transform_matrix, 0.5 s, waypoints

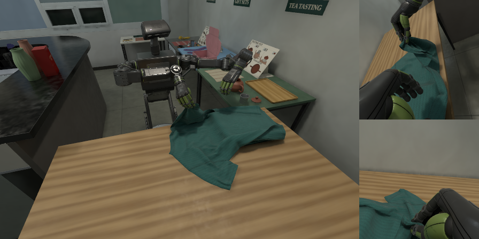R 527 124 991, 39 41 -82, 90 -37 24, 0, tips 15 39 125, 20 51 126, 4 50 126, -12 47 122, -28 48 109. L 437 372 993, 0 0 -100, -41 91 0, 46, tips 15 -16 124, 21 -77 125, 4 -77 125, -12 -77 122, -28 -79 109. Base. Camera 1237 -122 1488, -76 18 -63, 25 97 -3
right matrix: 0.209 0.895 0.394 0.527 0.831 -0.375 0.412 0.124 0.516 0.241 -0.822 0.991; gripper: 0.000; thumb: 0.015 0.039 0.125; index: 0.020 0.051 0.126; middle: 0.004 0.050 0.126; ring: -0.012 0.047 0.122; little: -0.028 0.048 0.109
left matrix: -0.913 -0.408 0.005 0.437 -0.408 0.913 0.003 0.372 -0.006 0.001 -1.000 0.993; gripper: 0.046; thumb: 0.015 -0.016 0.124; index: 0.021 -0.077 0.125; middle: 0.004 -0.077 0.125; ring: -0.012 -0.077 0.122; little: -0.028 -0.079 0.109
base: 0.000 0.000 0.000

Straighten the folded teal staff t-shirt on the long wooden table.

right matrix: 0.587 0.658 0.471 0.638 0.583 -0.748 0.317 0.119 0.561 0.089 -0.823 0.906; thumb: 0.017 0.060 0.117; index: 0.020 0.038 0.121; middle: 0.004 0.044 0.123; ring: -0.012 0.048 0.122; little: -0.027 0.049 0.109
left matrix: -0.913 -0.408 0.005 0.437 -0.408 0.913 0.003 0.372 -0.005 0.001 -1.000 0.993; thumb: 0.015 -0.017 0.124
